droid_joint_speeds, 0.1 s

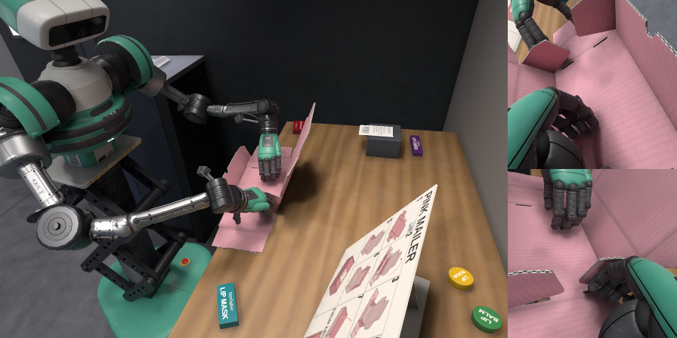R joints 52 27 -49 77 80 -64 -24, 534 -34 32, -22 21 -95, 55 84 6, 64, tips 15 7 124, 21 86 126, 4 86 125, -12 87 121, -27 89 109. L joints 36 29 -21 85 66 -86 -59, 515 185 18, 0 4 -100, -22 97 4, 47, tips 15 -16 124, 21 -77 125, 4 -78 125, -13 -79 121, -27 -81 109. Torso joints 255. Base. Camera 822 -647 649, -32 76 -57, 94 33 -9

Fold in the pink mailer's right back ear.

[0.06, -0.17, -0.18, 0.14, -0.18, 0.00, -0.48, 0.33, 0.000, 0.000, 0.000, 0.000, 0.000, 0.000, 0.000, 0.000, 0.000, 0.000, 0.000, 0.000, 0.000, 0.000, 0.000, 0.00, 0.00, 0.00, 0.00, 0.00, 0.00, 0.00, 0.43, 0.000, 0.000, 0.000, 0.000, 0.000, 0.000, 0.000, 0.000, 0.000, 0.000, 0.000, 0.000, 0.000, 0.000, 0.000, 0.000, 0.000, 0.000, 0.00]
